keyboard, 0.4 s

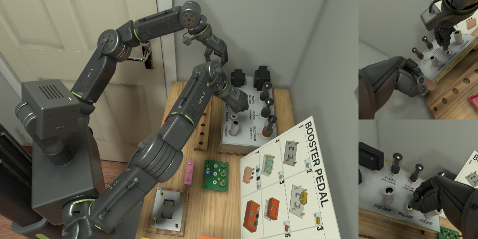R 170 675 594, 6 97 24, 95 2 -32, 13, tips 13 27 105, 20 53 105, 4 53 105, -8 36 47, -18 35 43. L 109 614 741, 0 100 0, -97 0 26, 19, tips 13 -21 104, 20 -53 106, 5 -51 105, -8 -36 47, -18 -35 43. Base. Camera 809, -3 78 62, 100 4 0

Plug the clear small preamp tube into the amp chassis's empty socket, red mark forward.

R> s1 e1 x13 thumb -3 -6 2 index 0 1 0 middle 0 2 1 L> x16
